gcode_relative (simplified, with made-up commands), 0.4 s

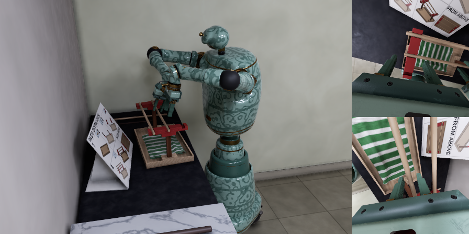R 446 -71 220, 35 -15 -93, 92 -12 36, 33. L 476 184 311, 23 -6 -97, -13 -99 3, 68. Base. Camera 1024 1697 1002, -33 -85 -41, -93 38 -3

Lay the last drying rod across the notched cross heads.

T1 G91 G1 X-9.0 Y3.4 Z38.5
